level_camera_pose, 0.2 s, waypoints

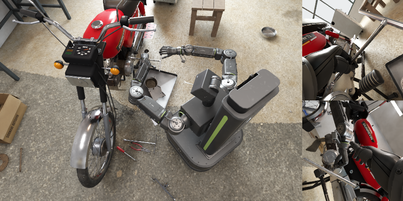R 1 1138 1009, -79 57 22, -61 -72 -32, 0, tips 54 81 67, 19 68 88, 4 71 94, -11 66 89, -26 59 78. L -139 1208 1025, -24 91 34, -16 31 -94, 0, tips 10 -40 102, 18 -36 103, 5 -38 52, -9 -36 46, -19 -36 43. Base. Camera 1551, -7 88 47, 100 7 0
R500784502421557522439428468000t500500500i500500500m500500500r500500500l500500500 L465802506476591534484531406000t500500500i500500500m500500500r500500500l500500500 B500500500

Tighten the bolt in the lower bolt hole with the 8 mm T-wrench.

R499786503421556523439427468000m500500499l500499498 L465801506t507470480i504526480m500500502r500500502l501501501
